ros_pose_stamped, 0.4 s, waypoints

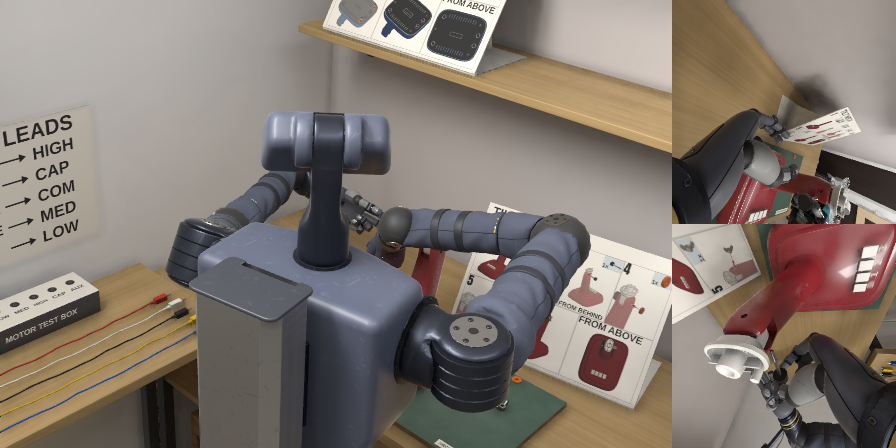R 587 171 246, 84 55 -7, -9 1 -100, 11, tips 16 29 124, 15 64 125, 7 45 63, -10 43 56, -22 42 51. L 678 244 225, -19 -98 1, -69 14 71, 42, tips 15 -18 124, 23 -75 125, 6 -75 125, -10 -40 66, -22 -39 60. Base. Camera -828 -550 1110, 75 46 -47, 54 -84 5
right_pose: {position: {x: 0.5866, y: 0.1714, z: 0.2456}, orientation: {x: -0.632, y: 0.367, z: -0.307, w: 0.610}}
right_gripper: {position: 0.0105}
right_thumb: {thumb_x: 0.0160, thumb_y: 0.0291, thumb_z: 0.1240}
right_index: {index_x: 0.0150, index_y: 0.0642, index_z: 0.1252}
right_middle: {middle_x: 0.0069, middle_y: 0.0451, middle_z: 0.0625}
right_ring: {ring_x: -0.0105, ring_y: 0.0430, ring_z: 0.0559}
right_little: {little_x: -0.0219, little_y: 0.0416, little_z: 0.0510}
left_pose: {position: {x: 0.6777, y: 0.2443, z: 0.2245}, orientation: {x: 0.625, y: -0.327, z: 0.205, w: 0.679}}
left_gripper: {position: 0.0419}
left_thumb: {thumb_x: 0.0152, thumb_y: -0.0182, thumb_z: 0.1245}
left_index: {index_x: 0.0234, index_y: -0.0751, index_z: 0.1251}
left_middle: {middle_x: 0.0061, middle_y: -0.0752, middle_z: 0.1253}
left_ring: {ring_x: -0.0099, ring_y: -0.0401, ring_z: 0.0659}
left_little: {little_x: -0.0216, little_y: -0.0390, little_z: 0.0599}
base: {forward: 0.0000, left: 0.0000, turn_left: 0.000}

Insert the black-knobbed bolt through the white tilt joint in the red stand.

right_pose: {position: {x: 0.6006, y: 0.1638, z: 0.2459}, orientation: {x: -0.632, y: 0.365, z: -0.307, w: 0.612}}
right_gripper: {position: 0.0000}
right_thumb: {thumb_x: 0.0161, thumb_y: 0.0370, thumb_z: 0.1221}
right_index: {index_x: 0.0162, index_y: 0.0563, index_z: 0.1225}
right_middle: {middle_x: 0.0069, middle_y: 0.0452, middle_z: 0.0629}
right_ring: {ring_x: -0.0107, ring_y: 0.0433, ring_z: 0.0556}
right_little: {little_x: -0.0214, little_y: 0.0415, little_z: 0.0513}
left_pose: {position: {x: 0.6774, y: 0.2441, z: 0.2247}, orientation: {x: 0.625, y: -0.327, z: 0.205, w: 0.679}}
left_gripper: {position: 0.0421}
left_thumb: {thumb_x: 0.0153, thumb_y: -0.0180, thumb_z: 0.1245}
left_index: {index_x: 0.0233, index_y: -0.0752, index_z: 0.1251}
left_middle: {middle_x: 0.0059, middle_y: -0.0758, middle_z: 0.1249}
left_ring: {ring_x: -0.0107, ring_y: -0.0402, ring_z: 0.0663}
left_little: {little_x: -0.0214, little_y: -0.0391, little_z: 0.0599}
